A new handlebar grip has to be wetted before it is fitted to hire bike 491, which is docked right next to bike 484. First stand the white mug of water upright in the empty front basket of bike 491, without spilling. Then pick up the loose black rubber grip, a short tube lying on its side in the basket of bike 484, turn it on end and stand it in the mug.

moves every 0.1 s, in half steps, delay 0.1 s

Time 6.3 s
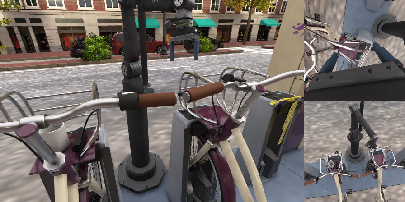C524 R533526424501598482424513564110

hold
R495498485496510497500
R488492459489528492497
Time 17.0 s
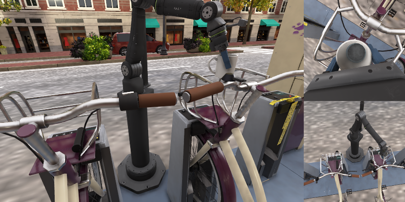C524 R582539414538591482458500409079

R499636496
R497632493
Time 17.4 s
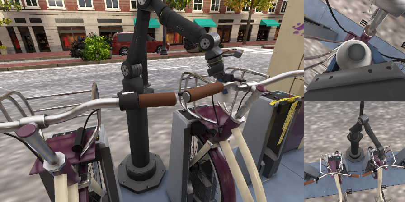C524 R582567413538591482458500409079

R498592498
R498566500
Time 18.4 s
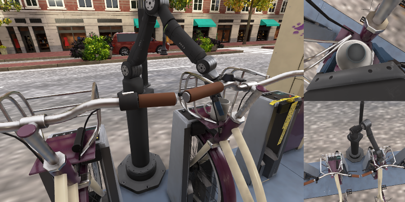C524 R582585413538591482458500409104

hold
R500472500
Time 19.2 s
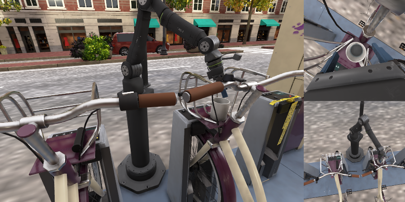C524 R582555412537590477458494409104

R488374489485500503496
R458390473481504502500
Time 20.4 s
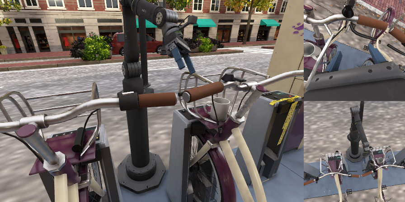C524 R523529380527573437439463430078

R372502457499516496495
R365502461503518494500
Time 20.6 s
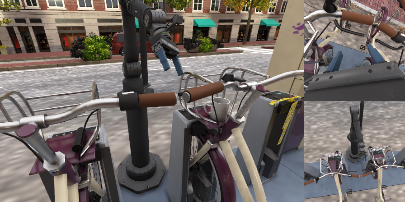C524 R509529375525572435434464434073

R370502468507518495495
R368502476511518494500
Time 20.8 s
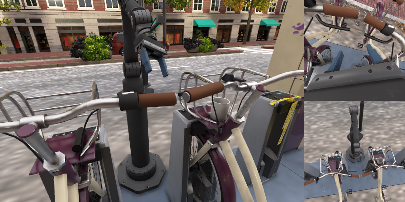C524 R496529372522573436429467438068

R365502482516518493495
R366504488522520494500
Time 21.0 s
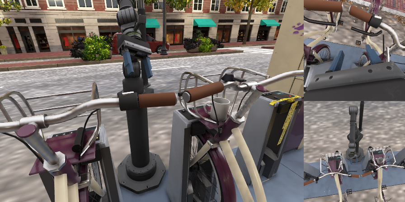C524 R481529370520576438425472440063

R365506494527522495495
R367506501529522496500
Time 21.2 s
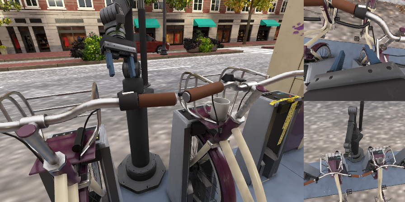C524 R467529369518581445420479444058

R365504504531524496495
R364506506533524496500
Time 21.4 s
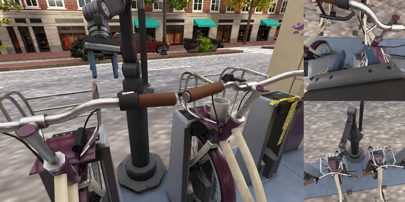C524 R452530370515587453415487449053

R366508506533524498496
R368526507533526500500
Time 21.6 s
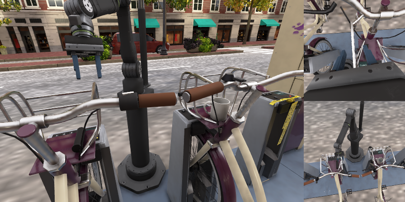C524 R438530370512592462411494455049

R384550510530524502500
R419580509524518503500
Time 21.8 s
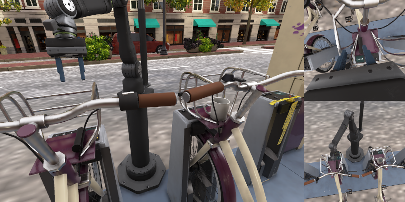C524 R425535371509595472407498463049

R453598509516512501500
R480592506508508502500
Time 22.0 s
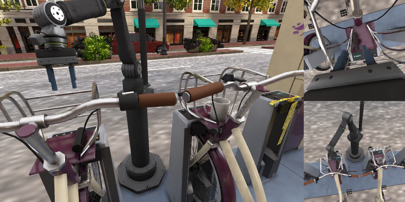C524 R420546372508597477405500468049

R493566505504504503500
R502534502
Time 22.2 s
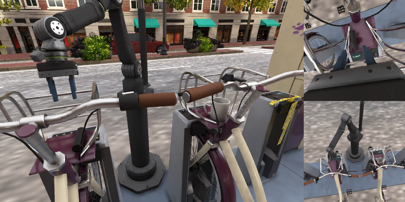C524 R419553373507597478405500469049

R502512500
hold
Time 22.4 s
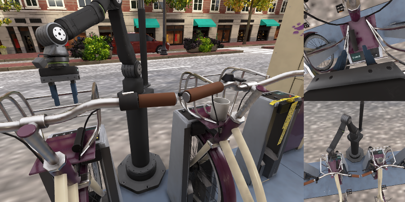C524 R419554373507597479405500469049

R500500500
R500504502
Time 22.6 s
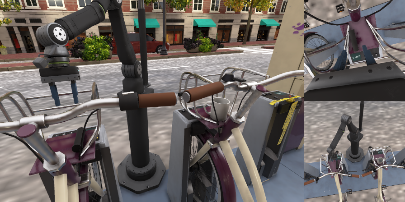C524 R419554373506597479405500469049

R500522508504500501500
R499544516508500502500
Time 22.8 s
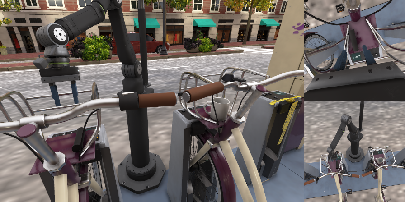C524 R419556374506598480405500469049

R499568524512502502500
R500584531513502505500
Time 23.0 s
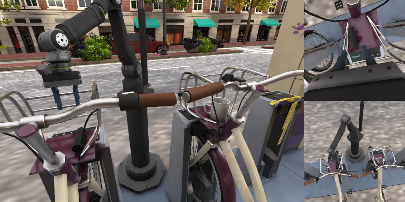C524 R419563376505598484405500470049

R500592533515500505500
R500594533513500505500
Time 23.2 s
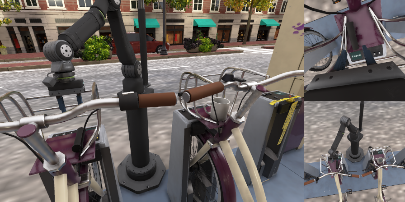C524 R419573379503599489405500470049

R498584522509500504500
R499572514
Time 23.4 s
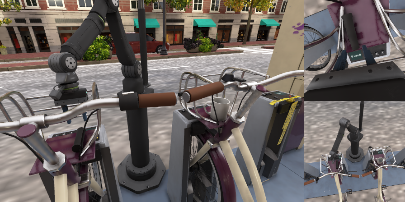C524 R419582382502600493405500470049

R499556506
R499544504
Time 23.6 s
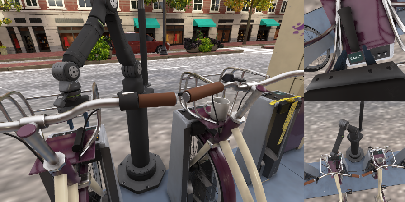C524 R419589383502600493405500470049

R500536500
R500530500
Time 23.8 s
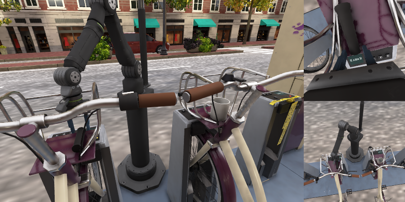C524 R419593383502600493405500470049

R500520500
hold
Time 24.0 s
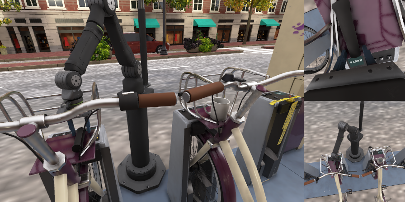C524 R419595383502600493405500470049

hold
R500500500500500500497
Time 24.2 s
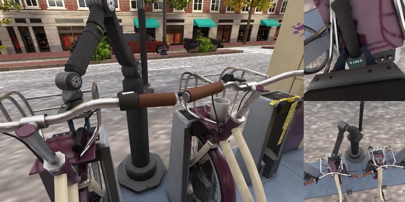C524 R419595383502600493405500470049

hold
hold
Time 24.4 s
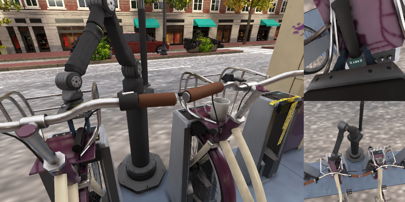C524 R419595383502600493405500470046

R500498500500500500497
hold
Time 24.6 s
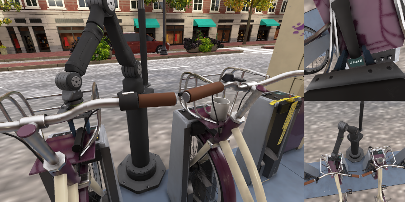C524 R419595383502600493405500470043

R500500500500500500497
hold
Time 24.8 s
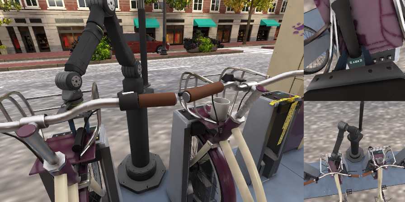C524 R419595383502600493405500470040

R500500500500500500497
hold
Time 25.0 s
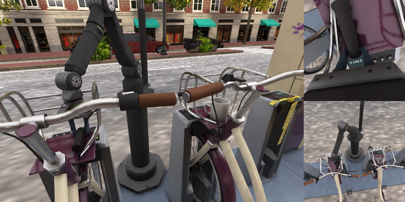C524 R419595383502600493405500470037

R500500500500500500497
hold
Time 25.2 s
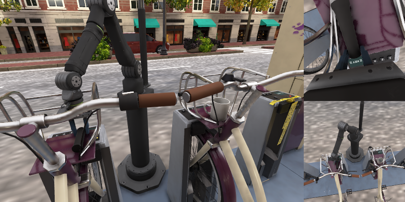C524 R419595383502600493405500470036

hold
R500500500500500500497
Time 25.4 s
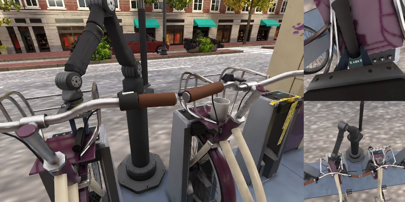C524 R419595383502600493405500470035

hold
R500500500500500500497
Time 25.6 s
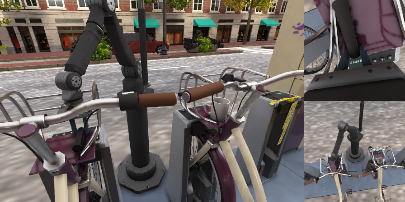C524 R419595383502600493405500470033

hold
R500500500500502500497
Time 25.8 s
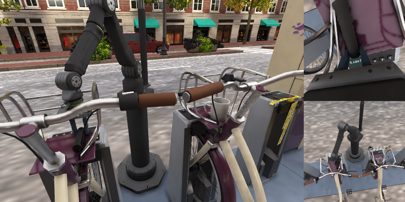C524 R419595383502600493405500470032

hold
hold
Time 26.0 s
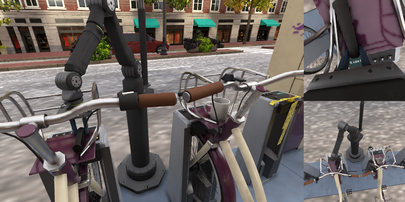C524 R419595383502600493404500470031

R490494490500498500497
R480488478
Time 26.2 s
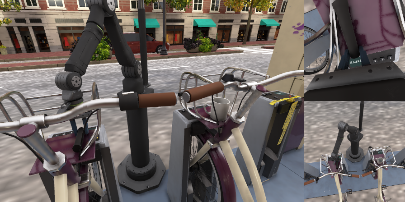C524 R418595382502600493405500470030

R468492467498498498500
R463500460498496498500
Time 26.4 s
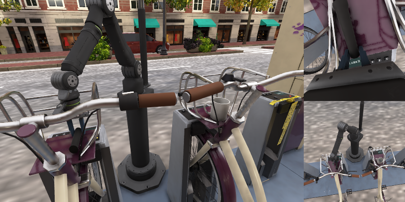C524 R415594379502600493405500469029

R471504460498496500497
R484504466
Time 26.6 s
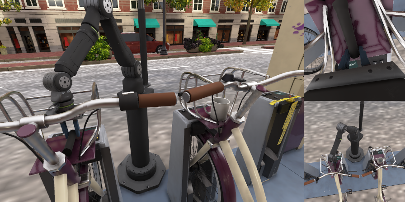C524 R412594375503600493405500468029

R495504473498498500500
R503502474
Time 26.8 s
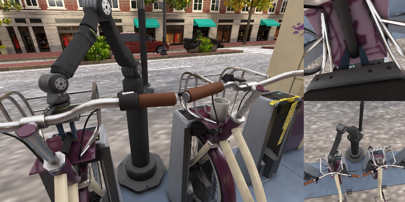C524 R411595372503600492406500467029

R506492479496500499500
R505480483492500498500
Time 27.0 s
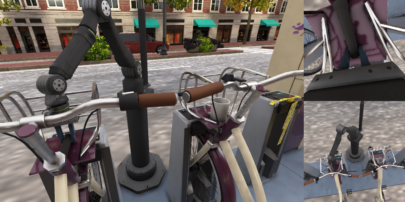C524 R411594370503600492406500467029

R509466477488500498500
R512458472485500495500
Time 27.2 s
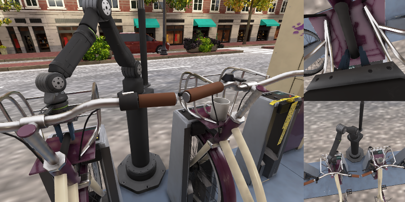C524 R411591369504599489406500467029

R512454468483500495500
R512454468485500495500
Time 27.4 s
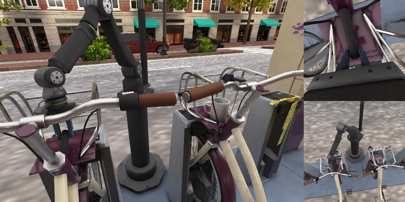C524 R412585366506598483406500467029

R507454483489500496500
R503450496
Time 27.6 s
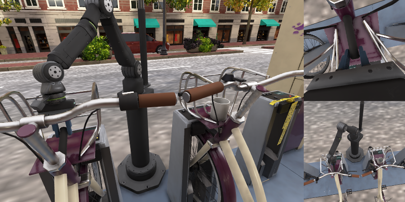C524 R413581364507598480406500467029

R496450511
R495454515
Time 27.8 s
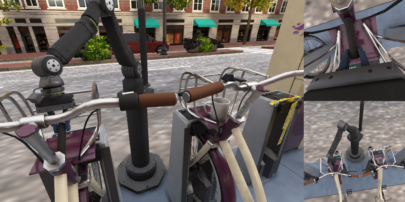C524 R413576365507597479406500467028

R496470509500500500500
R499488504
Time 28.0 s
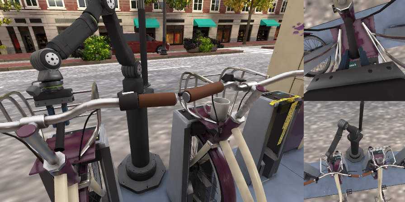C524 R412572366507597479406500467028

hold
hold
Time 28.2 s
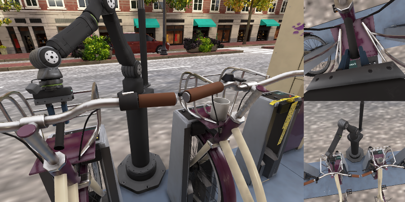C524 R412571367507597479406500467029

R500474500500500500495
R500444500500498500500
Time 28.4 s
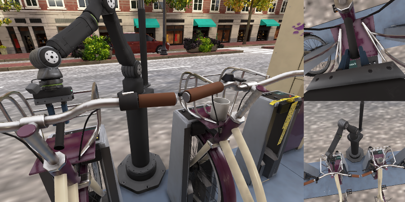C524 R412570367507597479406500467029

R500412498496492501500
R501390494491484502500
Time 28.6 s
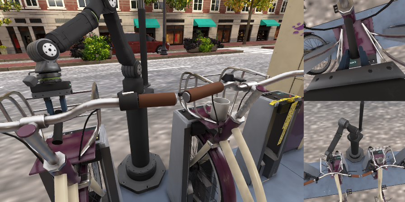C524 R412561366508597478406499465028

R503376494487474506500
R505374493482466509505
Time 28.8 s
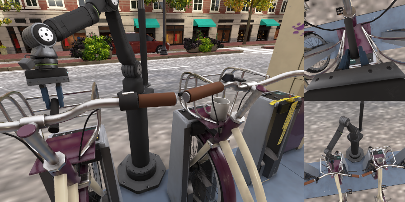C524 R413548366508596474410496456027

R524378492477460512500
R548388495477456514505
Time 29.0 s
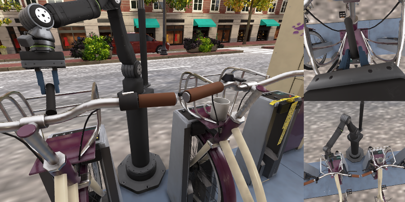C524 R414535365508594468417488445026

R582412498475454515500
R606446502477458516500
